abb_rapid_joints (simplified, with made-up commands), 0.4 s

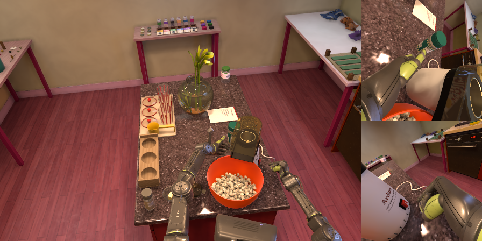R joints 64 26 -64 60 37 -29 99, 758 -126 982, 45 71 -54, 84 -55 -1, 0, tips 21 44 80, 18 46 124, 6 44 75, -10 40 66, -23 39 60. L joints 84 14 -82 25 114 -42 66, 781 100 1050, 25 -91 -32, -73 -40 56, 0, tips 65 -96 79, 23 -80 105, 5 -84 111, -13 -78 105, -32 -69 92. Torso joints 451. Base. Camera -341 28 2267, 71 23 -66, 24 -97 -7
T_ROB_R: MoveAbsJ [64.2,25.6,-64.4,59.7,36.7,-28.5,99.1], v10, fine, tool0;
T_ROB_R: g_MoveTo 0.0;
T_ROB_R: Set_thumb [20.8,43.8,80.5];
T_ROB_R: Set_index [17.6,45.5,123.7];
T_ROB_R: Set_middle [5.8,43.5,74.5];
T_ROB_R: Set_ring [-10.4,40.4,65.8];
T_ROB_R: Set_little [-22.6,39.1,60.1];
T_ROB_L: MoveAbsJ [83.9,13.7,-81.6,25.1,113.8,-41.6,66.2], v10, fine, tool0;
T_ROB_L: g_MoveTo 0.0;
T_ROB_L: Set_thumb [64.7,-96.0,79.3];
T_ROB_L: Set_index [23.1,-80.3,104.7];
T_ROB_L: Set_middle [4.5,-83.7,111.2];
T_ROB_L: Set_ring [-13.4,-78.2,105.3];
T_ROB_L: Set_little [-31.9,-69.0,91.6];
Set_torso [451.1];
Set_base [0.0,0.0,0.0];

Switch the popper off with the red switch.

T_ROB_R: MoveAbsJ [64.1,18.7,-63.8,52.0,33.6,-26.5,99.5], v150, fine, tool0;
T_ROB_R: Set_thumb [20.9,43.7,80.0];
T_ROB_R: Set_index [17.1,47.2,124.3];
T_ROB_R: Set_middle [5.8,43.4,74.7];
T_ROB_R: Set_ring [-10.4,40.4,65.7];
T_ROB_R: Set_little [-22.2,38.6,60.7];
T_ROB_L: MoveAbsJ [84.4,6.7,-79.0,13.3,115.4,-43.6,60.5], v150, fine, tool0;
T_ROB_L: Set_thumb [64.5,-96.6,78.8];
T_ROB_L: Set_index [23.1,-80.3,104.5];
T_ROB_L: Set_middle [4.5,-83.4,111.5];
T_ROB_L: Set_ring [-13.4,-78.0,105.3];
T_ROB_L: Set_little [-31.9,-68.9,91.5];
